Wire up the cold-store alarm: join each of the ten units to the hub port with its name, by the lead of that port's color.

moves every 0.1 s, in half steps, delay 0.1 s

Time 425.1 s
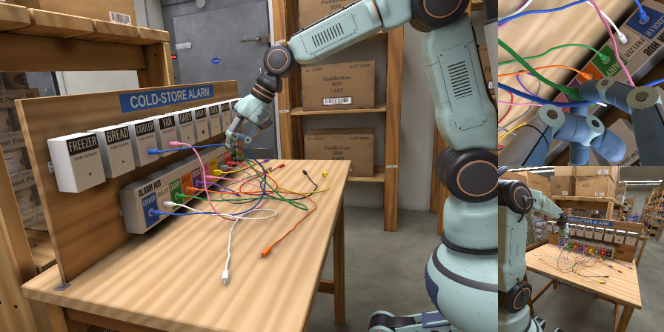C514 R484542463444582506418443508017t500528600i512500642m491503642e601468439

R490564424498482501500
R485564427498482501500
R484566430500480500500
R483566432500480500500
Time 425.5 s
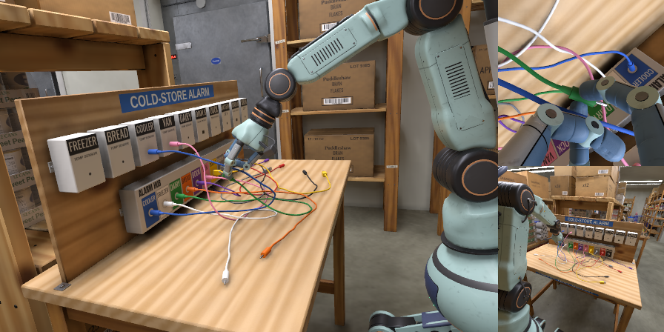C514 R482556446443582498418443497017t500528600i512500642m491503642e598469440

R482568434498480501500
R479570437498480501500
R478574438498478501500
R481568448498484501500
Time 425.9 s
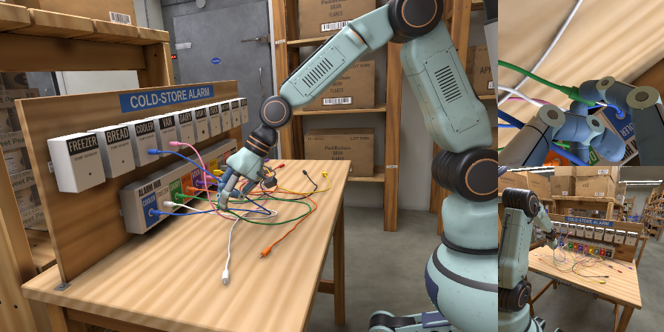C514 R477571432443582489420442485017t500528600i512500642m491503642e588472439

R484558460501492502500
R491546475501496502500
R495536484
R498518494
